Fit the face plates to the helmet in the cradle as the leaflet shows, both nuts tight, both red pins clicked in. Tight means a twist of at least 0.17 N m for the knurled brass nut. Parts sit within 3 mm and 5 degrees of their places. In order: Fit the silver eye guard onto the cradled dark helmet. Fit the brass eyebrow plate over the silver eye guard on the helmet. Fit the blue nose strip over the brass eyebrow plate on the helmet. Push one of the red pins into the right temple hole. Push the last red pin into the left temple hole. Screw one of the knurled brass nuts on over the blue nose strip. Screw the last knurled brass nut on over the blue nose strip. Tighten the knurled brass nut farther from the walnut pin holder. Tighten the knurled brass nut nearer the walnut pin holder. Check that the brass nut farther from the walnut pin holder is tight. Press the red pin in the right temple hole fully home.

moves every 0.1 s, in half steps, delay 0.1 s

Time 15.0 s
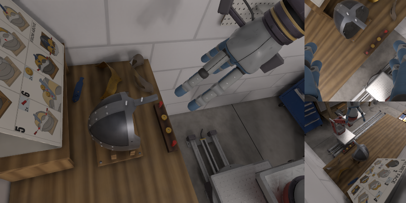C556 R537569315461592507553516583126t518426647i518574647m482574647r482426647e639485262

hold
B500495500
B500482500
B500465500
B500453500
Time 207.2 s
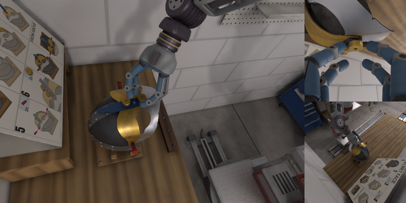C556 R508605323474579445591500458032t519478647i518526646m482521646r482480646e589499317

R500502498498442498500i500497500
R500500498498466500500i500497500
Ri500497500
R500498498500498500500
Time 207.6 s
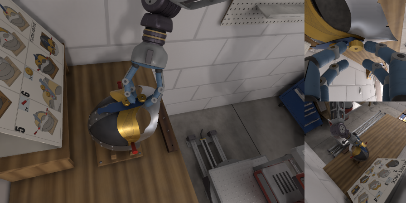C556 R508605323491579439599499484028t518479646i518522646m482521646r482479646e584506319

hold
hold
Rt500501500m500499500r500501500
R498502500t500504500i500496500m500496500r500504500
hold
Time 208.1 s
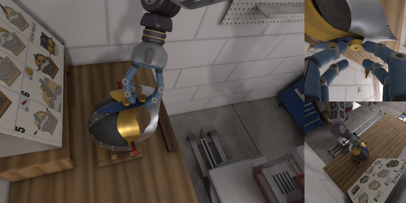C556 R508605322491579439599499484025t518480646i518521646m482520646r482480646e583506319

Rt500504500i500501500m500496500r500504500
Rt500504500i500501500m500495500r500504500
Rt500504500r500504500
Rt500499500m500495500r500504500
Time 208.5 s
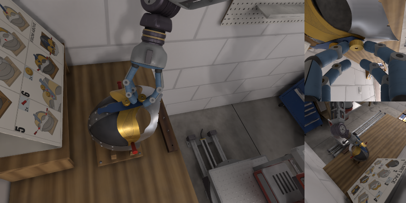C556 R508605322491579439599499484022t518484647i518522647m482514646r482485646e583506319

Rm500495500r500504500
Rm500495500r500504500
Rm500495500r500504500
Rm500495500r500504500
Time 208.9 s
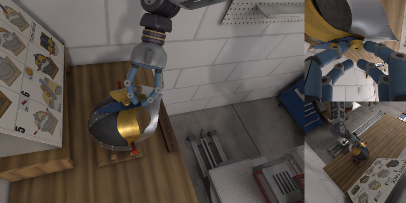C556 R508605322491579439599499484024t518482647i518522647m482509647r482490646e583506319

Rm500495500r500504500
Rr500504500
Rt500507498i500489497m500490496r500509496
Rt500522490i500469486m500471481r500529482
R500500500500502500500t500533481i500454471m500457464r500542465
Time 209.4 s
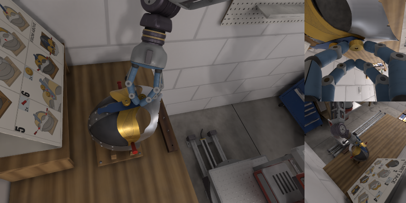C556 R508605322491579439599499484020t518484646i518520646m482505647r482493646e583506319

R500500500500508500500t500535477i500451465m500455458r500545460
R500498502500514500500i500451466m500455459
R500498502500520500500t500534478r500544462
R500498502502524500500i500452467m500456460
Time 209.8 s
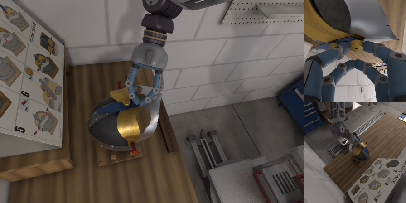C556 R508605322487579440597499478017t518486645i518519645m482503645r482495645e585504318

R500498502502524500500
R500498502500522500500
R502498504
hold
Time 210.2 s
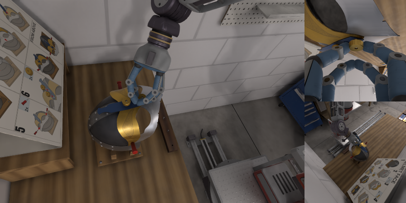C556 R507605322478579443593499463017t517486646i518518645m482503645r482495645e587501317

hold
R502498504502512500500
R502498504502522500500
R501498506502528500500
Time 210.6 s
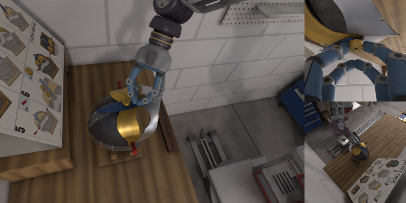C556 R507605322475579444591499458017t517486646i518518645m482503645r482495645e588499317

R501498506500526500500
R501498506500518500500
Rt502535478i499454469
R503496506502504500500
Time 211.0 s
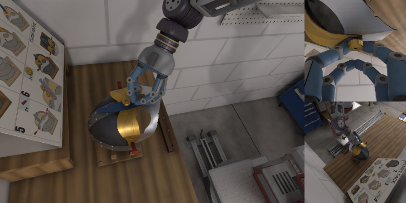C556 R507606322468579448584499446016t516485646i518518645m482503645r482495645e590496316

hold
Rt502535477i499454469
R501498506t502528484i499463479m500463472r500536473
R502498504t501510496i499486495m500486493r500514493
R500500502t500499500i500499500m500499500r500501500
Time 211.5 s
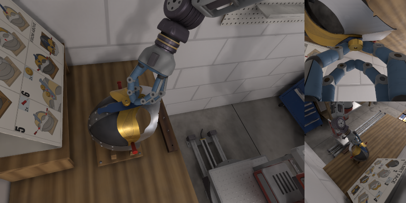C556 R507605322467579448584499446017t517485646i518518645m482504646r482494645e590496316

Ri500500501m500501500r500499500
Rt500500499i500499500
Rt500500499i500499499m500500499r500500499
R500498500t500498500i500501499m500502499r500499499
R500486500t501493500i500506500m500508500r500492500
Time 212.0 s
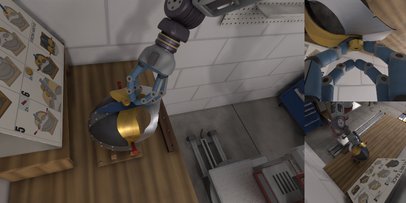C556 R507605323467579449583499445022t517482646i518521646m482506646r482492646e591496316

R496474498i500508501m500512501r500488501
R485472494500502500500t501496500i500506501m500513501r500489501
R469480492500504500500t501500501i500502501r500493501
R457490491500506500500t501502500i500499500m500505500
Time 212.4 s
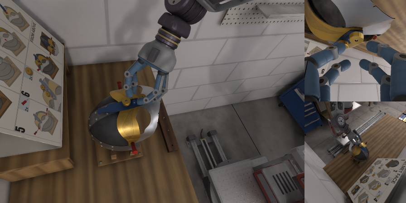C556 R505601322467579449583499444036t518476646i518528646m482518647r482481646e591495314

R453500488500506500500t500502500i500497500
R465512492500506502500t500501500i500497500r500499500
R480520496i500497500
R494524499i500497500
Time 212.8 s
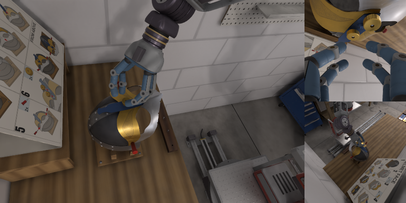C556 R497602320464579450581500441031t518478646i518525646m482522647r482479647e587498313

R498522500i500497500
R500520500
R500518500
R500512500
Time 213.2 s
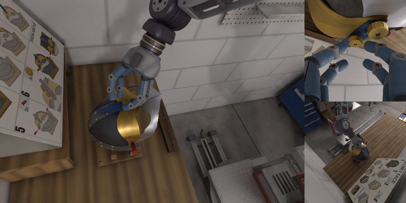C556 R496606320464579451581500441028t518478646i518522646m482522647r482478647e586500314

hold
hold
R500500500500500498500t500501500i500499500m500498500r500502500
R500500502t500505500i500495500m500495500r500505500
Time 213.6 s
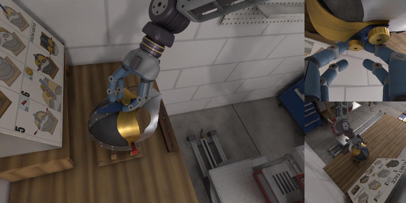C556 R496607320464579451581500441028t518478646i518522646m482521647r482479646e585500314

Rm500495500
Rt500505500i500499500m500495500r500505500
Rt501500500i500501500m500495500r500505500
Rm500495500r500505500
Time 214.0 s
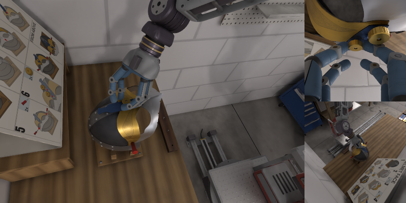C556 R496607320465579451581499441023t518482647i518521647m482515647r482485647e585501314

Rt500499500m500495500r500505500
Rm500495500r500505500
Rm500495500r500505500
Rm500495500r500505500
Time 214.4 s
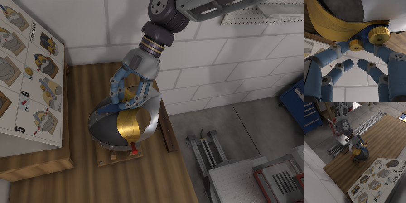C556 R496607320465579451581499441024t519481647i518522647m482509647r482490647e585501314

Rm500495500r500505500
Rt500508497i500488496m500490495r500510495
Rt500523490i500467485m500471482r500529482
Rt500534481i500453470m500458465r500542465
Rt500536477i500451465m500455460r500544460
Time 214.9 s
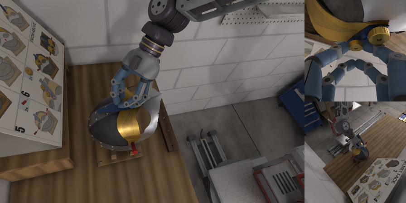C556 R496607320465579451581499441018t519485646i518518646m482505645r482496645e585501314

R500500500500502500500r500544461
R498500500500508500500
R498500498500514500500t500532480i500453468m500458464r500541465
R500500498500522500500t499532480i500452467r500542464
R500498500500524500500t499534479i500451465m500456461r500543462
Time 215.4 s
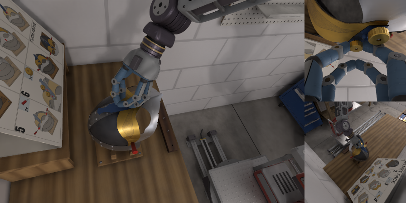C556 R496607321461579453577499436017t519486645i518518646m482505645r482496645e587499313

R498498500500524500500
R498498498500520500500
R498498498
R496498498500506500500
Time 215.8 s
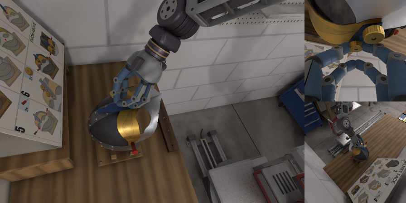C556 R496607321455580459566499425017t517485646i518518645m482504645r482496645e588496312

hold
hold
R496498500500512502500
R496498500500522502500
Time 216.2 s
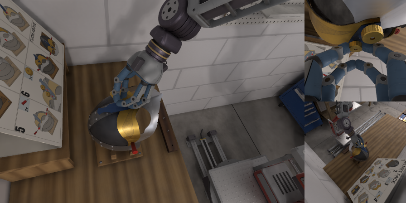C556 R496607321455580460565499424017t517485646i518518645m482504645r482496645e589495311

R496498500500528500500t502535478i499452467
R496498498500528500500
hold
R500498500500508500500
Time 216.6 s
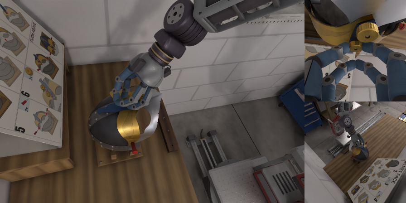C556 R496607321448580469551499414017t518485646i518517645m482504645r482496645e590492309

R500500500500504500500
hold
hold
R500498500500512500500
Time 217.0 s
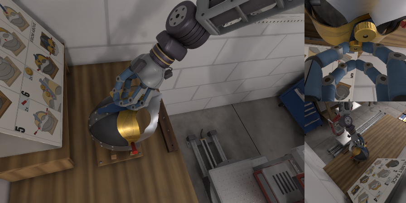C556 R496607321448580469550499413017t518485646i518517645m482504645r482496645e590492308

R500498502500522500500
R500500502500528500500t501536477i499453468
R500500502500528500500
R500500502500520500500
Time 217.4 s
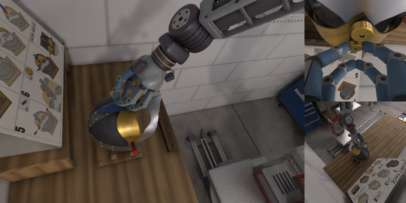C556 R496607321444580477538500407017t518485646i518517645m482504645r482496645e591490306

Ri499453468
Rt500534478i499453468
Ri499453468
Rt500526485i499462479m500464473r500536474
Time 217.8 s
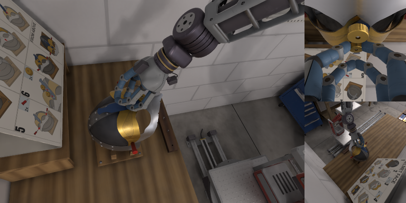C556 R496607322443580480532500405016t519486645i518518645m482505645r482495645e592489305

R496500500t500510496i500485495m500486493r500514493
R498500500t501500500i500500501m500499500r500501500
Rt500499500m500501500r500500499
R498502500i500500499r500500499
Rt500500499i500500499m500500499r500500499
R500498500t500498499i500501499m500501499r500498499
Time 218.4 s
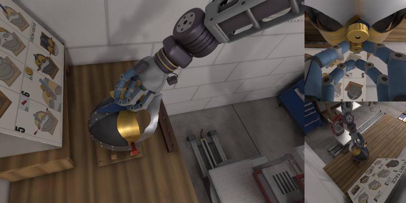C556 R496607322443580480532500405020t519484646i518520646m482507646r482493645e592489305

R500488500t500493500i500506500m500508500r500492500
R502474500t499488501i500512501m500515501r500484501
R512462501500496502500t499487501i500514501m500520501r500481501
R524456503500492504500t499488501i500513501m500519501r500482501
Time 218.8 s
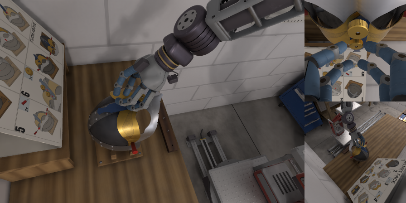C556 R497604322443580480532500405038t519474646i518528646m482517646r482482646e595487305

R538450505497486506500t500489500i500511500m500516500r500485500
R550450504497482506500t500491500i500509500m500511500r500488500
R552450504497482506500t500495500i500505500m500507500
R544458503497484506500t500499500i500501500
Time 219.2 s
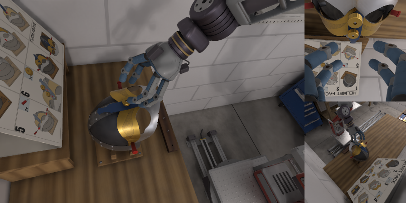C556 R505594323442577474541500409064t518461646i518541646m482536647r482464646e604480305

R526474501t500501500i500498500
hold
Ri500497500
Ri500497500
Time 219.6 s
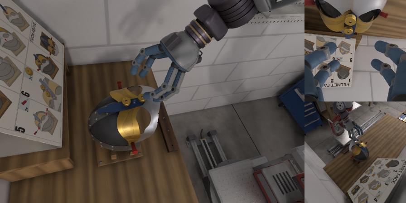C556 R510589323442575469546500411063t518461646i518541646m482538647r482462646e607478305

Ri500498500r500500501
Rt500495502i500504501m500505501r500495502
Rt500484504i500516503m500517503r500483503
Rt500474502i500528501m500528501r500472501
Rt500472498i500529498m500529498r500471498
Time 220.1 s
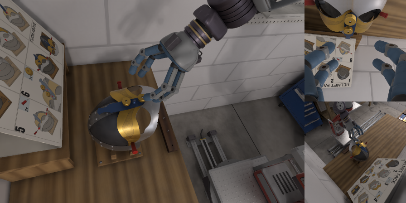C556 R509589323442575469546500411084t518450650i518549649m482549649r482451649e606478305

Rt500481497m500520497
Rt500490497r500491498
Rt500497499
hold
